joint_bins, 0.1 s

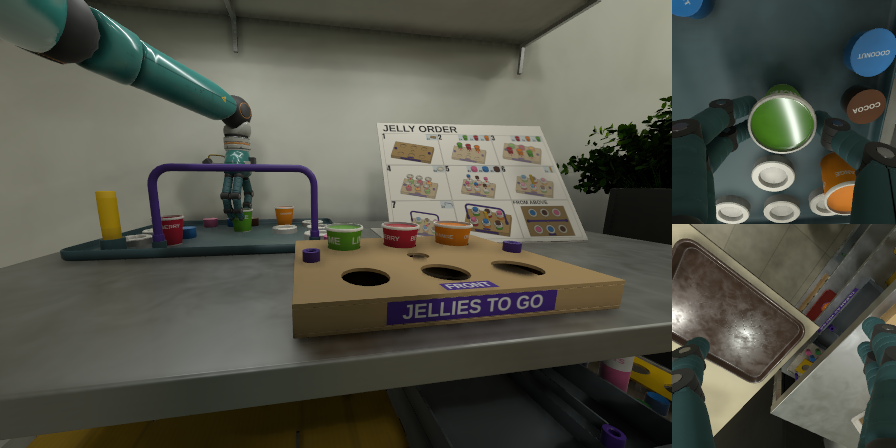R joints 150 81 -91 110 124 -98 -29, 418 -207 241, 0 0 -100, 0 100 0, 126, tips 0 -75 146, 12 74 147, -12 74 147. L joints 114 106 -102 68 -70 82 26, 443 647 53, 0 1 -100, 75 66 1, 44, tips 0 31 146, 12 -30 147, -12 -30 147. Torso joints 389. Base. Head 43 9. Camera 164 63 121, 72 67 -16, 68 -73 0

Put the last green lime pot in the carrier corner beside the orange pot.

128 128 128 128 128 128 128 255 128 128 128 128 128 128 128 128 128 128 128 128 128 128 128 128 58 128 126 127 128 128 128 128 128 128 128 128 128 128 128 128
